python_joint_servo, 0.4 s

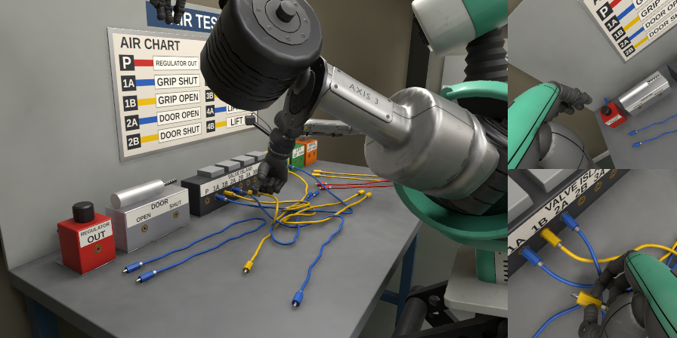R joints 86 35 -77 102 -122 91 -37, 563 -60 64, 19 54 -82, 34 -82 -46, 1, tips 18 35 106, 19 57 108, 6 45 63, -10 43 56, -22 41 51. L joints 132 46 -61 85 84 -115 37, 470 239 487, 0 0 -100, -100 0 0, 96, tips 15 12 123, 21 -106 124, 4 -106 125, -13 -107 122, -28 -104 102. Torso joints 198. Base. Camera 39 727 404, 54 -80 -27, -83 -56 0
right.servo_j([1.495, 0.611, -1.338, 1.781, -2.122, 1.590, -0.642])
right.gripper.move(0.001)
right.move_thumb(0.018, 0.035, 0.106)
right.move_index(0.019, 0.057, 0.108)
right.move_middle(0.006, 0.045, 0.063)
right.move_ring(-0.010, 0.043, 0.056)
right.move_little(-0.022, 0.041, 0.051)
left.servo_j([2.308, 0.798, -1.062, 1.491, 1.466, -2.008, 0.654])
left.gripper.move(0.096)
left.move_thumb(0.015, 0.012, 0.123)
left.move_index(0.021, -0.106, 0.124)
left.move_middle(0.004, -0.106, 0.125)
left.move_ring(-0.013, -0.107, 0.122)
left.move_little(-0.028, -0.104, 0.102)
torso.move(0.198)
base.move(0.000, 0.000, 0.000)

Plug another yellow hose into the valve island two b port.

right.servo_j([1.450, 0.729, -1.262, 1.751, -2.069, 1.572, -0.482])
right.gripper.move(0.000)
right.move_thumb(0.021, 0.057, 0.091)
right.move_index(0.024, 0.035, 0.092)
right.move_middle(0.006, 0.044, 0.063)
right.move_ring(-0.010, 0.043, 0.055)
right.move_little(-0.021, 0.041, 0.051)
